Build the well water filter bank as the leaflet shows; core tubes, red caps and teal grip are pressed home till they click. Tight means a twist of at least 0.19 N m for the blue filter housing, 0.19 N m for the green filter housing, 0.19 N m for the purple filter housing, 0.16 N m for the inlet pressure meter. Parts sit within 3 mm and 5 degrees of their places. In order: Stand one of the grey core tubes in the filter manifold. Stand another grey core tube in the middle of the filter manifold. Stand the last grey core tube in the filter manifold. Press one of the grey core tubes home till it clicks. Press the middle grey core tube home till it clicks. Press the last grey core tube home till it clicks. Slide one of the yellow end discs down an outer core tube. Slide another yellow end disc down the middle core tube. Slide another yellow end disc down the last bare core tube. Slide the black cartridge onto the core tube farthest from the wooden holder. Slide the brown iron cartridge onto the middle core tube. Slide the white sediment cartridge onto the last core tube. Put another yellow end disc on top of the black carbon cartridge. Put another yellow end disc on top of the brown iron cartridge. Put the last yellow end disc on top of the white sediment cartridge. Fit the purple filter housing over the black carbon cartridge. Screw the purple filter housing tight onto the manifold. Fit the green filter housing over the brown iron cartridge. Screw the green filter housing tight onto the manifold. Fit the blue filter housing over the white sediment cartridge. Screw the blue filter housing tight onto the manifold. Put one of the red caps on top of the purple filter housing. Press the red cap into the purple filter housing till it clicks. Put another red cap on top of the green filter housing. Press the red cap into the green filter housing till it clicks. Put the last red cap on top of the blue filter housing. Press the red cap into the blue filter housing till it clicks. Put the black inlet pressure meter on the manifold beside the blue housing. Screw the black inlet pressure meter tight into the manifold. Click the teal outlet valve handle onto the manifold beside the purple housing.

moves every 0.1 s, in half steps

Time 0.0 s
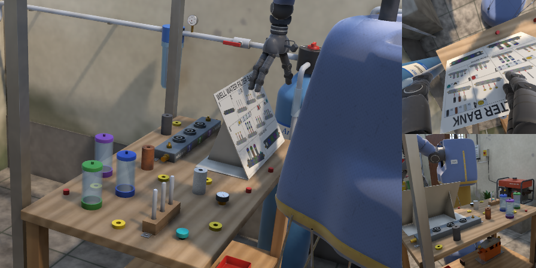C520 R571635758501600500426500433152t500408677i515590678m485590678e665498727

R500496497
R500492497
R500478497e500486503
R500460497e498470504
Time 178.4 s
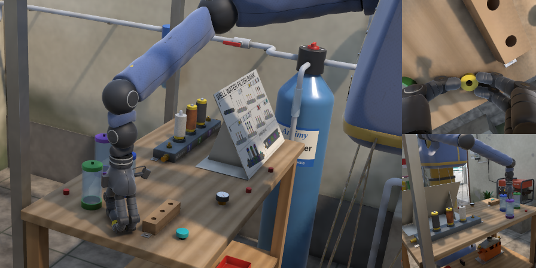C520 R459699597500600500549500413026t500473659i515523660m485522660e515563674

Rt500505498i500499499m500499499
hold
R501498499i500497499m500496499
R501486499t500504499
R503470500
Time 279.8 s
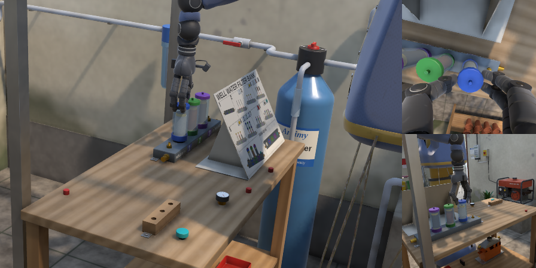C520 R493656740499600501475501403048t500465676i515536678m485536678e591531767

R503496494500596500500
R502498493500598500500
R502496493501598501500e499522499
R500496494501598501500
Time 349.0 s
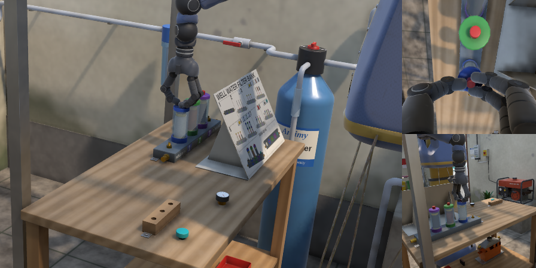C520 R492657740501600500592499460003t500485658i515512659m485509660e584520764

R503496497
hold
hold
hold
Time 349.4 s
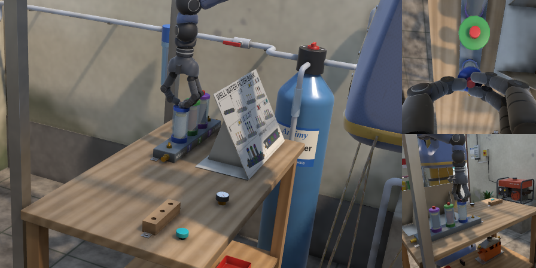C520 R492657740501600500592499460003t500485658i515512659m485509660e585520764

hold
hold
R500496497t500502499i500498499m500499499
R500494497t500499500i500499500m500499500
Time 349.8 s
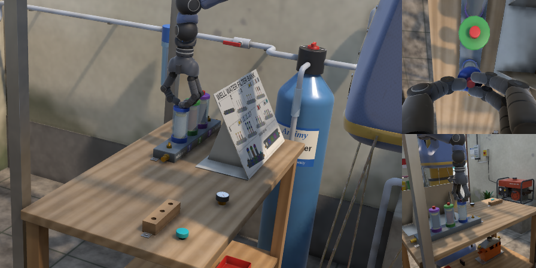C520 R492657740501600500592499460004t500485658i515513659m485509660e585520764

R502492496t500498500i500502500m500502500
R502488496t500497500i500503500m500503500
R500484497t500496500i500504500m500505500
R500484497i500505500m500509500
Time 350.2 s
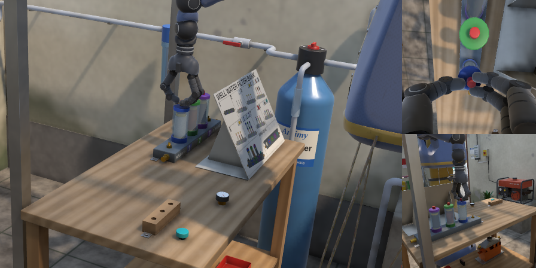C520 R492655740501600500592499460011t500481658i515516660m485512660e585519764

R503484497t500498500i500505500m500509500
R504486496t500507500i500501500m500495500
R507490496t500507500i500500501m500495500
R510494493i500500501m500495500
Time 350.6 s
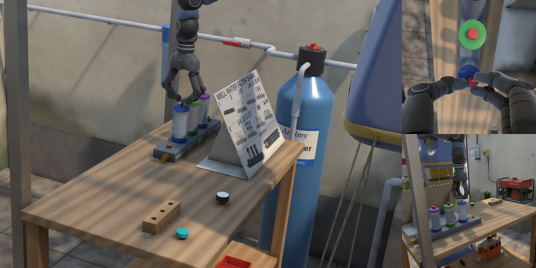C520 R493653739501600500592499460007t500486658i515519660m485512660e586518764

R509496495t500504500i500501500m500495500
Rt500503500m500495500
R503500497t500503500
R502506496t500503497i500494498m500497497
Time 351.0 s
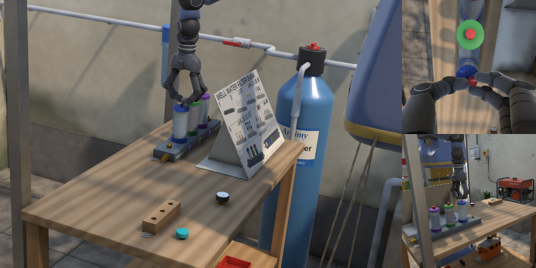C520 R494654739501600500592499460004t500488659i515520660m485509661e587518765

R500508497t500511492i500487494m500491493
R500508497t500518486i500481490m500485489
R501508499t500516489i500484492m500488492
R501508499t500513492m500495499
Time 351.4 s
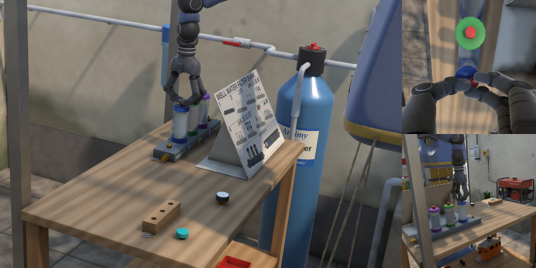C520 R494656739501600500592499460000t500492656i515518660m485501654e586520765

R500508497t500510494i500485493m500496499
R502510496t500511493i500484492m500494498
R502514496t500513492i500482491m500493497
R503520497t500515491i500480490m500491496
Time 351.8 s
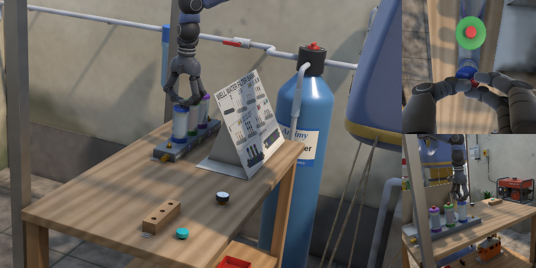C520 R494657739500600500592500460000t500493654i515518660m485501654e586520765

R503524497t500515491
R504526496
R509530495t500513493i500492498m500490497
R509534495
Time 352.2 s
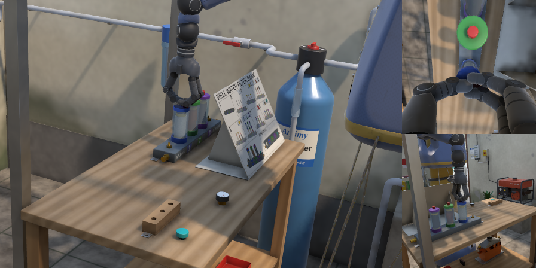C520 R493657739500600500592500460000t500495652i515505654m485501653e585521764

R501498499500500500500
Ri500493498
Rt500515491i500492496m500489495
Ri500491496
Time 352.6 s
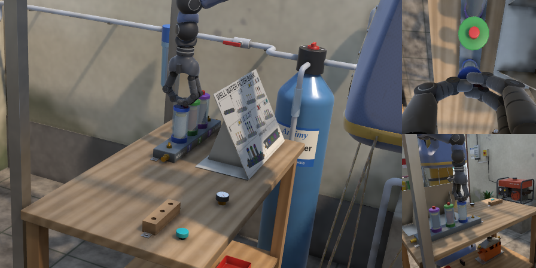C520 R493657740500600499592500460000t500496654i515505655m485501655e586521764

hold
Rt500515490i500491495
Ri500491495
Rt500513491i500493495m500491495
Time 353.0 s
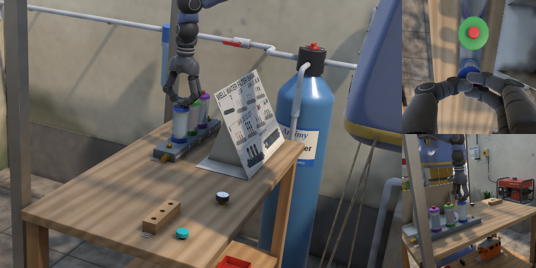C520 R493656740500600500592500460000t500496655i515505656m485502656e586521764

Rt500510493i500496497m500494497
R504504496t500506496i500499499m500497499
R504508496t500502498i500501500m500500501
R504512496t500498500i500504502m500502502
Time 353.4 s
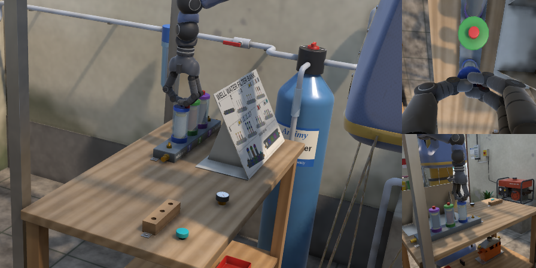C520 R493657740500600500592500460000t500496654i515506656m485503656e586521764

R504518496t500495502i500506503m500505503
R503522497t500494503i500506503m500506504
R503526497
R503530497t500495504i500506504
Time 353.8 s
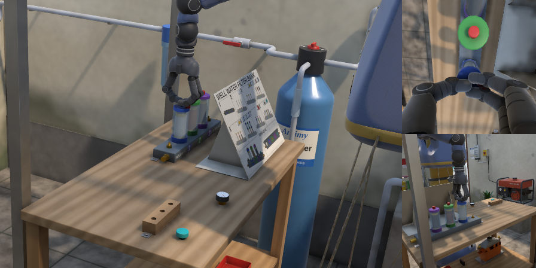C520 R493657739501600499592499460000t500494654i515508655m485504655e585521764

R503534497t500495504i500505504m500506505
R504538496t500494504m500506505
R506544497
R499500499500500500500i500504504m500507505
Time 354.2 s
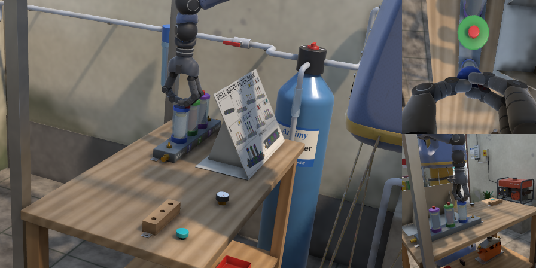C520 R493657739502600498592498460000t500493653i515508655m485504655e584522764

R501498499501500501500
hold
Rt500500501m500501502
Rt500501500m500500501
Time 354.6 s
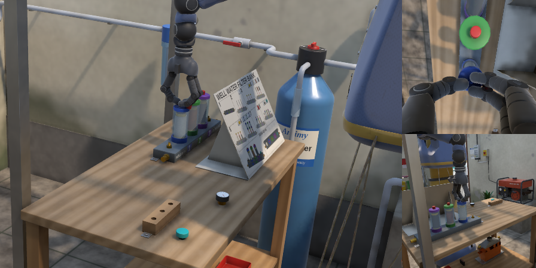C520 R492657740502600499592498460000t500488657i515511658m485510659e585521764

Rt500502500i500500501m500499501
Rt500506498i500497499m500495498
Ri500497499m500493498
Rt500504499i500499500m500494499
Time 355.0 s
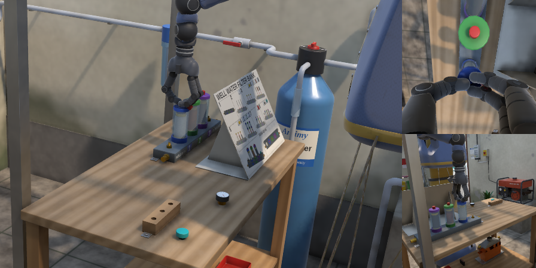C520 R492657740501600499592499460000t500491658i515510658m485506659e585521764

hold
Rt500503499
hold
Rm500498500
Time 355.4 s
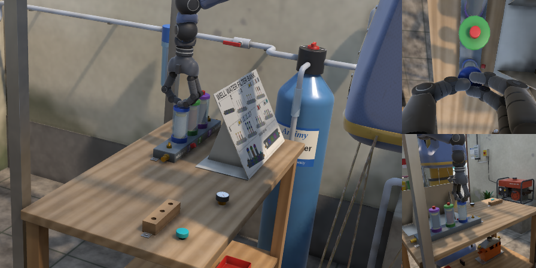C520 R492657740501600499592499460000t500491657i515510659m485505659e585521764

Rt500503500
hold
hold
Rt500503499m500498499
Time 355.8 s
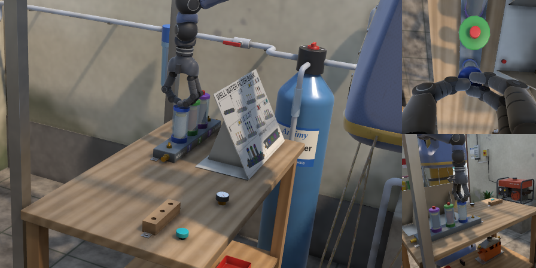C520 R492657740501600499592499460000t500491658i515510659m485504660e585521764

hold
R506498495501500501500
R507488496503500503500t500499500i500503501m500502500
R507476496t500492500i500508501m500511500
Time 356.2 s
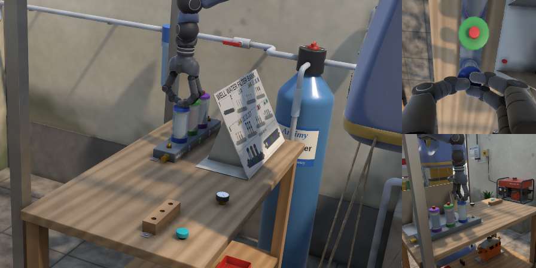C520 R493656740500600500592500460000t500490659i515511659m485505660e586521765

R506468495503500503500t500488500i500510501m500516500
R502466496t500488500i500509501m500514501
R500478497
Rt500497500
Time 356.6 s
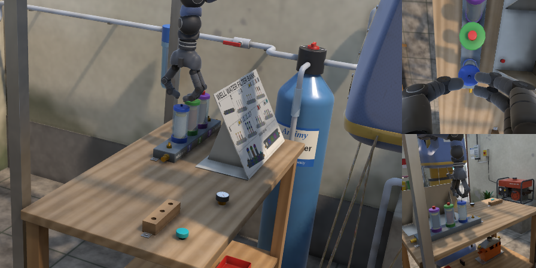C520 R493651740498600501592502460019t500478659i515520660m485519660e588518766

hold
Rm500501500
R502496496m500501500
Rt500492508i500508507m500509507
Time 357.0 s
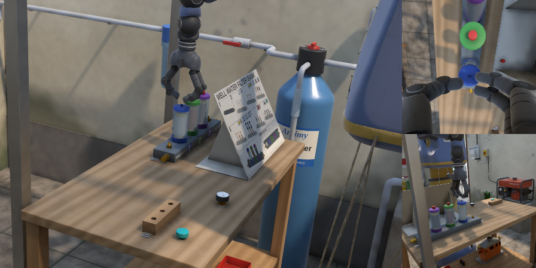C520 R493651739498600501592502460021t500477659i515521660m485521660e588518765

Rt500471519i500529518m500530518
Rt500449520i500547519m500548519
Rt500446511i500555511m500555511
Rt500461501
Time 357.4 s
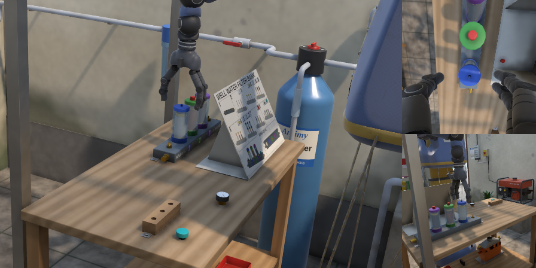C520 R493651739498600501592502460110t500432680i515565681m485565681e588518765

Rt500476496i500521498m500521498
Ri500512498m500512498
hold
Rt500498500
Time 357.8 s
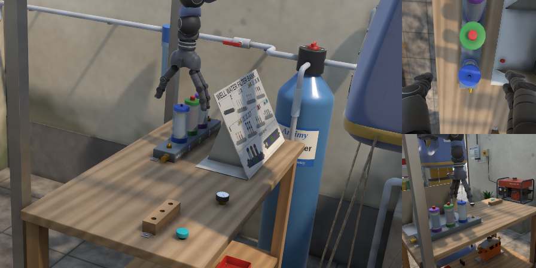C520 R493651739498600501592502460152t500408676i515590678m485591678e588518765

Rt500505501i500496500m500496500
R501494499499498499500t500513500i500488500m500488500
R503492500497494497500t500512500
R506490503497488497500t500510499i500490499m500490499
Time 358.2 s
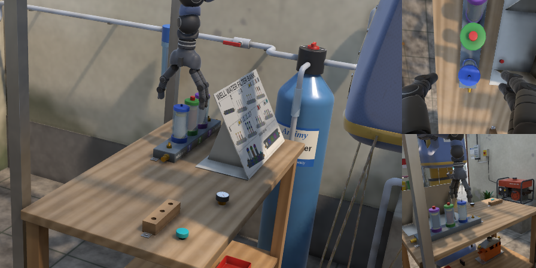C520 R493651740499600500592500462138t500419677i515580679m485580679e588518765

R510486505496484498500t500507499i500490499m500490499
R511482506494482500500t500506500i500489500m500489500
R512482508494478500500t500506500i500488500m500489500
R514480509493476498500t500506500i500488500m500488500e508490503
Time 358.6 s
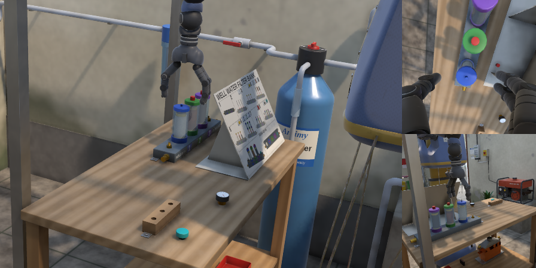C520 R496648742501600496597498477116t500428677i515566678m485567678e591516766

R515480511493474498500t500507500i500488500m500489500e507486502
R515480511493472498500t500507500i500488500m500488500
R517484509492472497500t500508500i500488500m500488500
R514482509492474497500t500509500i500488500m500488500
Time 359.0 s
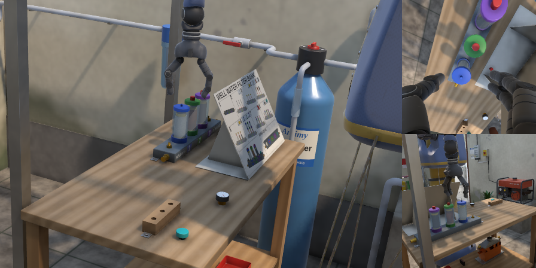C520 R498645744503600491600496495096t500435677i515553678m485554678e593513767

R515488508492474497500t500509500i500488500m500488500
R517492506493476495500t500509500i500488500m500488500
R517496506493478495500t500509500i500488500m500488500
R517496506493478495500t500509500i500488500m500488500
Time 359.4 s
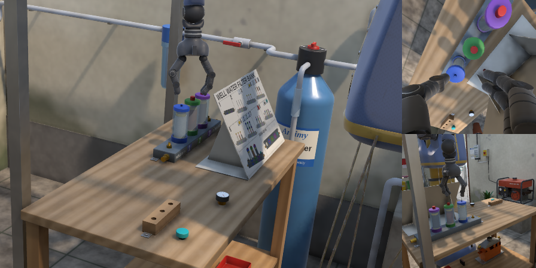C520 R502643746508599485599494515068t500447677i515538678m485539678e594512767

R520496507492476494500t500511500i500488500m500488500
R521496505490476492500t500512500i500488500m500488500
R521498505492478491500t500512500i500495500m500495500
R521498502493478493500t500512500i500495500m500494500
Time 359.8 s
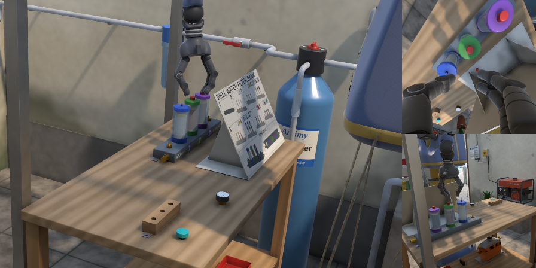C520 R506643748516597481594491532044t500461677i515527678m485528678e591511766

R523496501493478493500t500512500i500498500m500497500
R525496501492480491500t500501500m500498500
R525496501492480491500t500509498i500492498m500492498e470492484
R524498500495482491500t500504500i500499500m500499500e475494487
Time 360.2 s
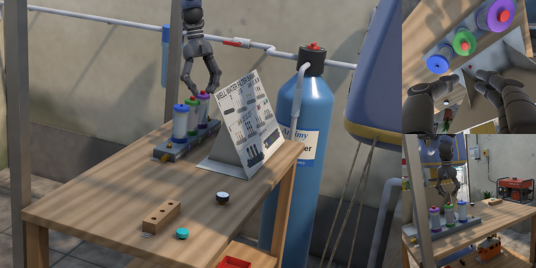C520 R511643748524595478588488545034t500468677i515524678m485524678e588509764

R524498497496484493500t500510497i500494498m500494498e481500491
R530508494496488493500t500520493i500487495m500487495e482508492
R529518493497488494500t500501501i500503501m500503501
R530530492497490494500m500506502
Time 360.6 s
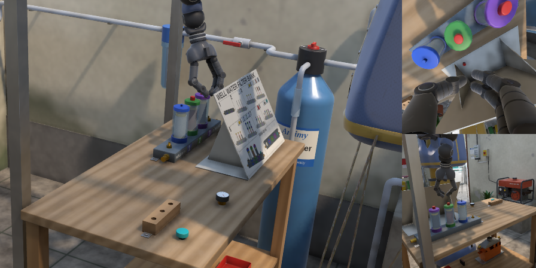C520 R517646748531593478582486555013t500481674i515517676m485517676e586509763

R530536489499492496500
R527536489499496499500
R523534490
R523534490
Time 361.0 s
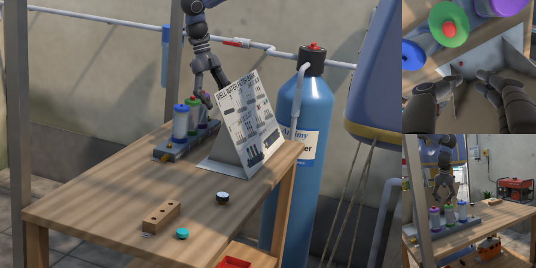C520 R523654746533592478580485558027t500475677i515524678m485524678e587513764

R522534488
R522534488500500500500
R520536490
R517534490499504499500
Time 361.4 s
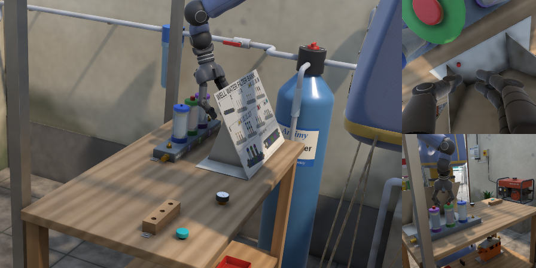C520 R527662744533592478580485558027t500475677i515524678m485524678e588518765

R516532491499508499500
R513530494499514499500
R509522495500516500500
R506518495500520500500
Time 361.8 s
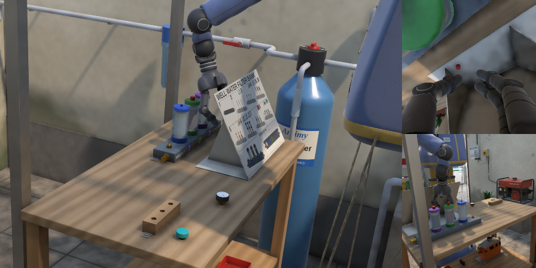C520 R529668743532591474585484551027t500474677i515524678m485524678e590523766

R505516493500524500500
R505514493499526499500
R505514487499526499500
R501514480496526498500
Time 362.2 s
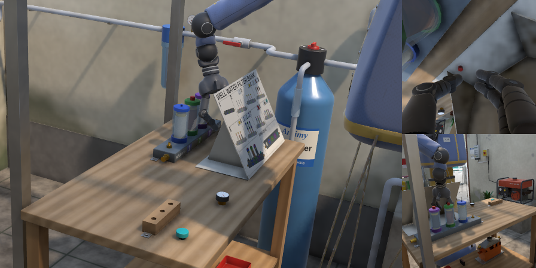C520 R529673741527591467593484532027t500474677i515524678m485524678e594528768

R501514475496526498500e511522506
R499514472496524498500e511522503
R499514472496520498500
R499516472499516499500
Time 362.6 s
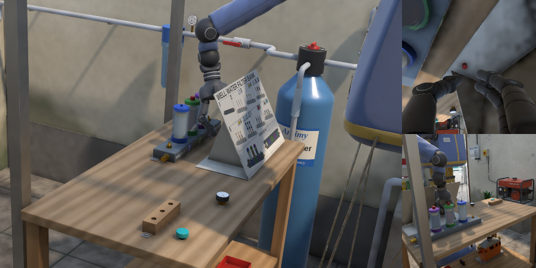C520 R529676736523589461597483517027t500474677i515524678m485524678e598533770

R499518472501512501500
R498520474503508503500
R502520479501508501500
R505520485500514500500
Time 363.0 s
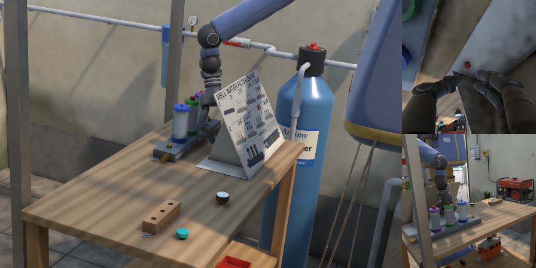C520 R528681731520590460598483510027t500474677i515524678m485524678e599536770

R506518492499518501500
R507514496499516501500
R507510496499514501500
R504504496
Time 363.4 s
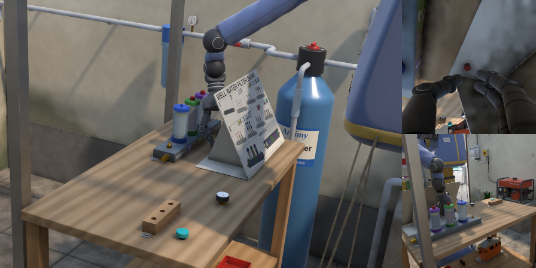C520 R529685730515589458599483499027t500474677i515524678m485524678e604540771

hold
hold
hold
R500500497500502500500t500501500i500499500m500499500
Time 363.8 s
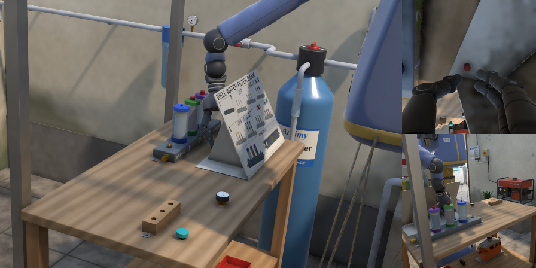C520 R529685730515589457599483499027t500474677i515524678m485524678e605540771

R502504496
R502506493
R502506493500502500500
R502508493
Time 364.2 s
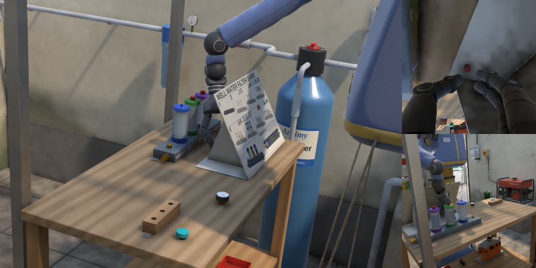C520 R530687729514589457599483497025t500475677i515523678m485523678e605542771

R500508494500502500500
R500508494
R502508496
R503508494
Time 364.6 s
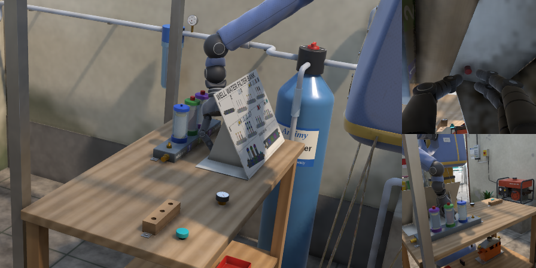C520 R529689729514589457598483497025t500475677i515523678m485523678e604543771

R503508497
R501508499
R501508499
R500508497
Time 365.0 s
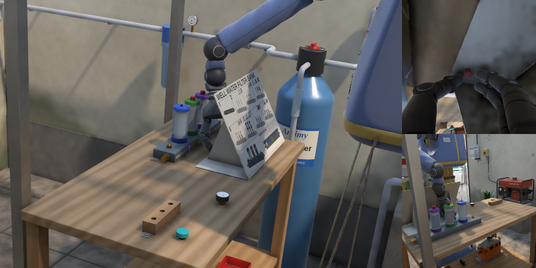C520 R530692729514589457598483497025t500476677i515523678m485523678e604545770

R500508497
R503496497t500498500
hold
hold
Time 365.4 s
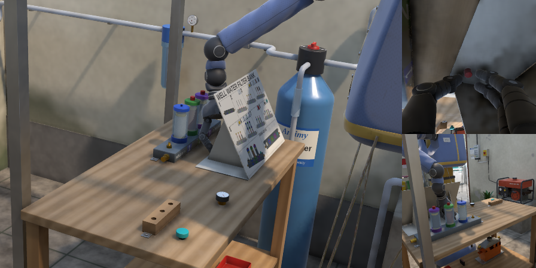C520 R530692729514589457599483497025t500475676i515523678m485523678e604545771

hold
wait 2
Rt500504500i500495500m500495500
hold
R501498499t500504500i500495500m500495500
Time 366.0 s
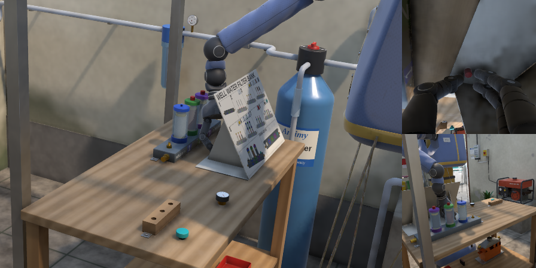C520 R530692729514589457599483497019t500478676i515519678m485519678e604545771

Rt500504500i500495500m500495500
Rt500504500i500495500m500495500
Rt500504500i500495500m500495500
Rt500504500i500494500m500495500
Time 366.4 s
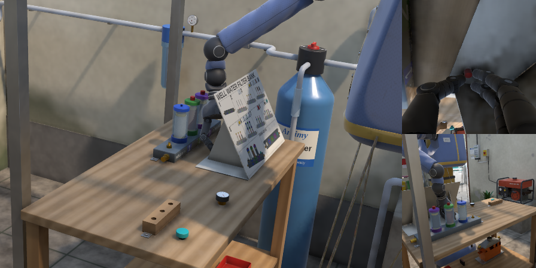C520 R530692729514589457598483497011t500482676i515516679m485514678e604545771

Rt500499500i500499499m500495500
Rm500495500
Rm500495500
Rt500504499i500496499m500499499
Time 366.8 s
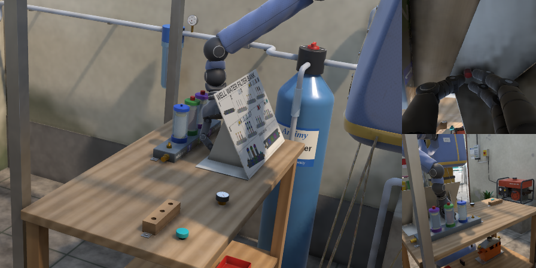C520 R530692729514589457598483497009t500481677i515516678m485509678e604545770

Rt500507498i500494499m500498498
Rt500508498
Rt500506498i500494498
Ri500493498
